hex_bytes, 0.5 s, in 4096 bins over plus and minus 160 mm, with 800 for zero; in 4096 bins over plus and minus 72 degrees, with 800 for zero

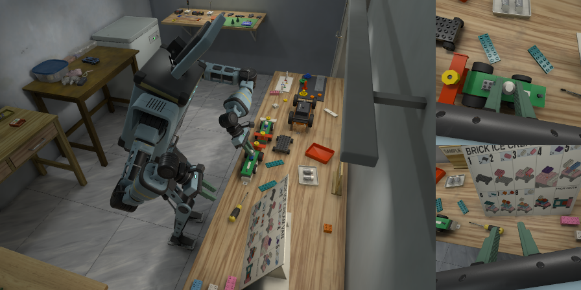R -57 872 758, 69 72 0, 0 0 -100, 32. L 123 1016 1147, 53 83 -20, -35 0 -94, 20. Base. Camera 1127, -3 64 77, 100 4 0

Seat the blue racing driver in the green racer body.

800800800800800800B477B07FE86F800800800E3A800800800
